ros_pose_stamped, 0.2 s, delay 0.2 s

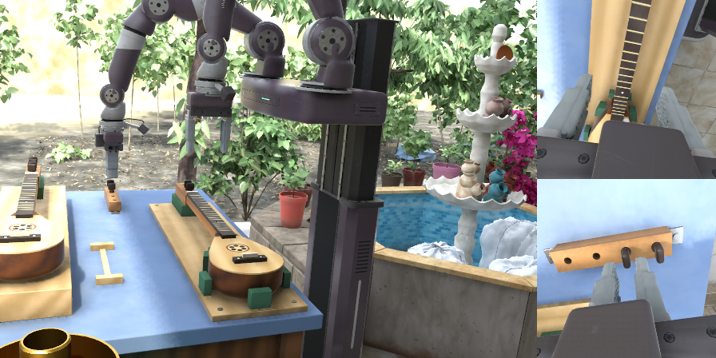R 472 -266 86, 0 0 -100, -1 -100 0, 21. L 306 105 231, 0 0 -100, -100 3 0, 70. Base. Camera 663 1275 445, -39 -89 -22, -92 39 8
right_pose: {position: {x: 0.4722, y: -0.2658, z: 0.0861}, orientation: {x: 1.000, y: -0.006, z: -0.001, w: 0.001}}
right_gripper: {position: 0.0207}
left_pose: {position: {x: 0.3058, y: 0.1046, z: 0.2308}, orientation: {x: -0.697, y: 0.717, z: 0.000, w: 0.000}}
left_gripper: {position: 0.0704}
base: {forward: 0.0000, left: 0.0000, turn_left: 0.000}

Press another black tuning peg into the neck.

right_pose: {position: {x: 0.4719, y: -0.2654, z: 0.0689}, orientation: {x: 1.000, y: -0.006, z: -0.001, w: 0.001}}
left_pose: {position: {x: 0.3059, y: 0.1046, z: 0.2307}, orientation: {x: -0.697, y: 0.717, z: 0.000, w: 0.001}}
base: {forward: 0.0000, left: 0.0002, turn_left: 0.000}
